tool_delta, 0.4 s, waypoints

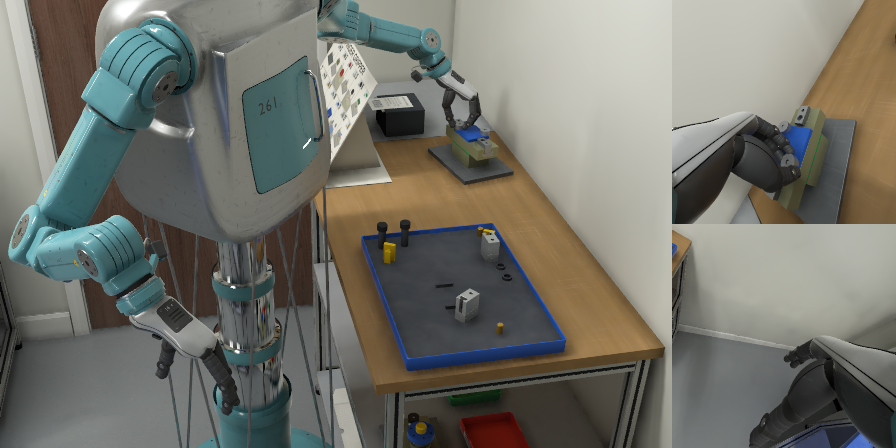R -196 796 892, 0 100 0, 86 0 -51, 96, tips 15 -12 123, 21 106 124, 4 106 125. L 303 931 2017, -1 100 1, -97 -1 23, 16, tips 17 -32 124, 24 -63 124, 6 -64 124. Base. Camera 1888, 0 52 85, 100 1 0

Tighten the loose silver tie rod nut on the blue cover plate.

R501500499500500500500 L500498499501500524485t499477491i498509497m500511495 B500500500
